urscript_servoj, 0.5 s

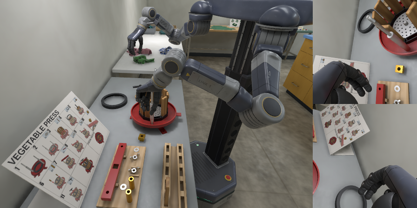R joints 94 69 -62 112 82 -86 -4, 397 -379 361, 0 0 -100, 97 26 0, 27, tips 15 26 125, 24 68 126, 6 68 125, -10 41 66, -21 39 60. L joints 35 63 -65 89 69 -80 -43, 531 96 274, 22 16 -96, -17 98 12, 23, tips 14 -28 124, 24 -65 125, 6 -66 126, -10 -40 66, -21 -39 59. Torso joints 637. Base. Camera 755 598 666, -38 -74 -55, -89 45 1
servoj([1.6345, 1.2104, -1.0795, 1.9595, 1.4287, -1.4951, -0.0682]) # right
rq_move(183) # right
set_thumb([0.015, 0.026, 0.125]) # right
set_index([0.024, 0.068, 0.126]) # right
set_middle([0.006, 0.068, 0.125]) # right
set_ring([-0.010, 0.041, 0.066]) # right
set_little([-0.021, 0.039, 0.060]) # right
servoj([0.6106, 1.0925, -1.1355, 1.5553, 1.2051, -1.3942, -0.7488]) # left
rq_move(193) # left
set_thumb([0.014, -0.028, 0.124]) # left
set_index([0.024, -0.065, 0.125]) # left
set_middle([0.006, -0.066, 0.126]) # left
set_ring([-0.010, -0.040, 0.066]) # left
set_little([-0.021, -0.039, 0.059]) # left
set_torso([0.637])
set_base([0.000, 0.000, 0.0000])

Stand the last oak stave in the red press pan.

servoj([1.6352, 1.2067, -1.0838, 1.9602, 1.4242, -1.4927, -0.0698]) # right
rq_move(182) # right
set_little([-0.021, 0.039, 0.059]) # right
servoj([0.8875, 0.9518, -1.1963, 1.6812, 0.9329, -1.2944, -0.6182]) # left
set_thumb([0.015, -0.028, 0.124]) # left
set_index([0.023, -0.066, 0.125]) # left
set_little([-0.021, -0.039, 0.060]) # left
set_torso([0.639])
set_base([0.000, 0.000, -0.0001])
